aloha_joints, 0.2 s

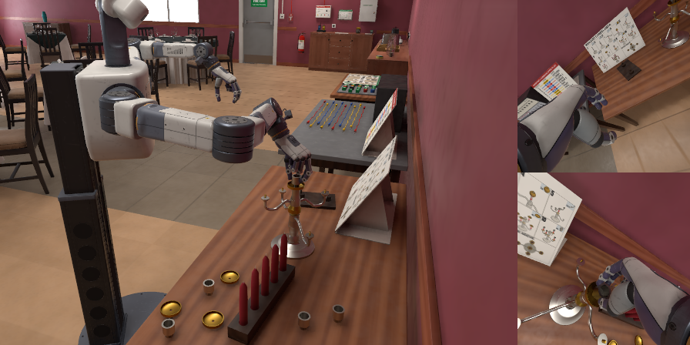R joints 87 40 -92 107 51 -99 108, 575 -205 260, 0 0 -100, 72 -69 0, 19, tips 6 29 123, 25 60 125, 6 65 125, -10 40 61, -21 40 55. L joints 39 104 -32 120 106 -54 -4, 430 401 372, 0 0 -100, -91 42 0, 55, tips 15 -12 125, 24 -82 125, 6 -82 126, -10 -40 66, -21 -39 59. Torso joints 720. Base. Camera 222 -1291 769, 19 90 -40, 98 -20 2
[0.674, 1.823, -0.558, 2.093, 1.850, -0.942, -0.076, 0.58, 0.015, -0.012, 0.125, 0.024, -0.082, 0.125, 0.006, -0.082, 0.126, -0.010, -0.040, 0.066, -0.021, -0.039, 0.059, 1.510, 0.706, -1.598, 1.861, 0.897, -1.732, 1.886, 0.19, 0.006, 0.029, 0.123, 0.025, 0.060, 0.125, 0.006, 0.065, 0.125, -0.010, 0.040, 0.061, -0.021, 0.040, 0.055, 0.720, 0.000, 0.000, 0.000]

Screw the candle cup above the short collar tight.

[0.676, 1.825, -0.555, 2.094, 1.853, -0.945, -0.075, 0.58, 0.015, -0.012, 0.125, 0.024, -0.082, 0.125, 0.006, -0.082, 0.126, -0.010, -0.040, 0.066, -0.022, -0.039, 0.059, 1.527, 0.680, -1.615, 1.837, 0.926, -1.781, 1.959, 0.04, 0.023, 0.060, 0.110, 0.021, 0.046, 0.120, 0.005, 0.049, 0.118, -0.010, 0.040, 0.059, -0.021, 0.040, 0.053, 0.718, 0.000, 0.000, 0.000]
